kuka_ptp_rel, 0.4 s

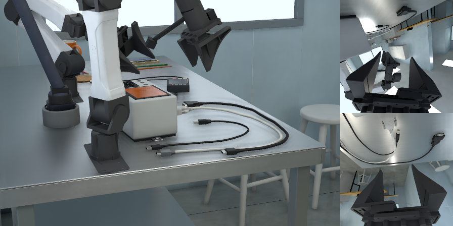R joints 29 -4 99 60 100 20, 344 -159 167, 44 5 -90, -12 99 -1, 75. L joints 51 -52 165 -9 92 -27, 262 93 130, 64 -73 -24, 74 50 45, 75. Camera -164 -1508 451, 29 92 -28, 95 -30 -1

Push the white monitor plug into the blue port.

R: PTP_REL {A1 0.02, A2 -0.80, A3 0.00, A4 -1.09, A5 0.77, A6 -0.05}
